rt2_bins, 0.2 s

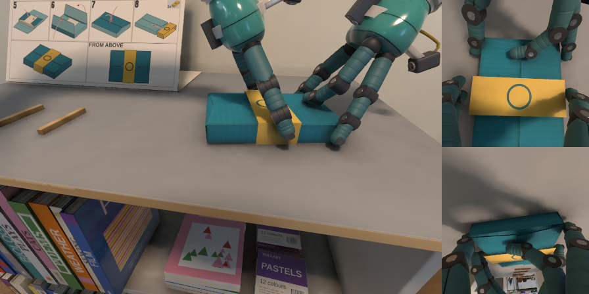R 483 -58 79, -11 52 -85, -99 -13 5, 89, tips 0 -71 148, 12 77 147, -12 -7 134. L 474 3 80, 7 -43 -90, -98 -21 2, 126, tips 0 81 142, 12 -80 144, -12 -80 143. Base. Head 11 32. Camera 174 17 189, 84 16 -52, 19 -98 0

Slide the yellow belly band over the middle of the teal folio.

0 128 127 133 128 128 128 79 128 128 128 128 128 128 128 128 128 129 127 132 128 128 128 0 128 128 128 128 128 128 128 128 128 128 128 128 128 128
